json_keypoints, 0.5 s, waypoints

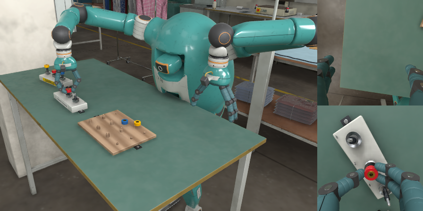R 495 -271 69, 0 1 -100, 82 -57 -1, 16, tips 0 -17 145, 12 16 146, -12 16 146. L 352 361 139, 0 0 -100, 0 -100 0, 126, tips 0 75 145, 12 -74 147, -12 -74 147. Camera 1068 763 531, -67 -60 -43, -67 74 2
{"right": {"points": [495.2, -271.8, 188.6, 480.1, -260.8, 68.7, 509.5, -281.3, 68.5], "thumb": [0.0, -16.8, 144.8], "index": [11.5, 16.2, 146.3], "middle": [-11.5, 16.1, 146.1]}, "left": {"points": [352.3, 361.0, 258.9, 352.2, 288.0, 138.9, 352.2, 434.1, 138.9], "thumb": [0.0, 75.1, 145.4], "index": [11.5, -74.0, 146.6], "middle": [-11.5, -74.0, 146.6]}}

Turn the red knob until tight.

{"right": {"points": [497.1, -270.7, 188.7, 498.1, -259.5, 68.7, 494.9, -280.4, 68.6], "thumb": [0.0, -12.1, 142.8], "index": [11.5, 12.4, 145.2], "middle": [-11.5, 12.2, 144.7]}, "left": {"points": [352.1, 361.2, 259.3, 352.1, 288.2, 139.3, 352.1, 434.3, 139.3]}}
